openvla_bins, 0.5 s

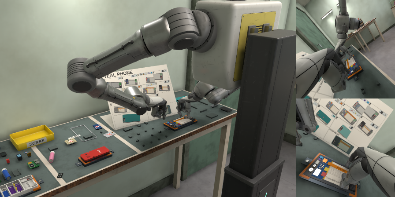R 192 101 1557, -10 94 32, -54 -32 78, 10, tips 17 32 122, 18 70 124, 7 47 78, -11 43 71. L 76 96 1447, 27 79 55, -73 54 -41, 0, tips 23 -48 87, 18 -52 135, 7 -47 80, -11 -44 71. Base. Camera 697, 2 -93 -37

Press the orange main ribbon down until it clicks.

153 122 135 116 121 94 34 128 128 128 128 128 128 128 128 128 128 128 128 150 138 151 133 130 122 0 128 128 128 128 128 128 128 128 128 128 128 128 128 128 128
